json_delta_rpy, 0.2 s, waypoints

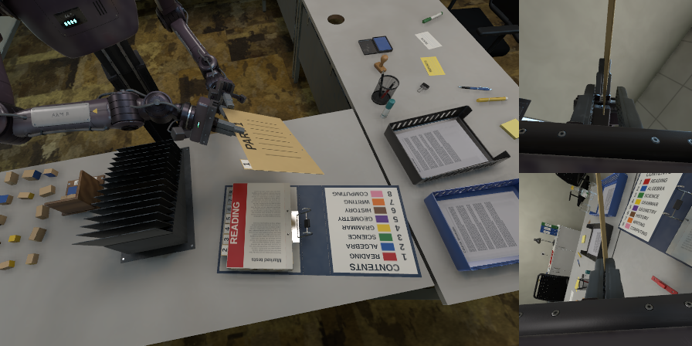R 596 201 1077, 58 72 -37, 16 -55 -82, 1. L 482 222 1041, 92 -20 33, -17 55 82, 26. Base. Camera 982 62 1616, -41 20 -89, 52 85 -5

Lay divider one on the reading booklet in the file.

{"right": {"position": {"x": -0.3, "y": 0.0, "z": 0.3}, "rotation": {"roll": 0.1, "pitch": -0.1, "yaw": 0.0}, "grip": 0.00}, "left": {"position": {"x": 5.9, "y": -2.2, "z": 2.3}, "rotation": {"roll": 0.1, "pitch": 0.1, "yaw": 0.0}}, "base": {"forward": 0.0, "left": 0.1, "turn_left": 0.0}}
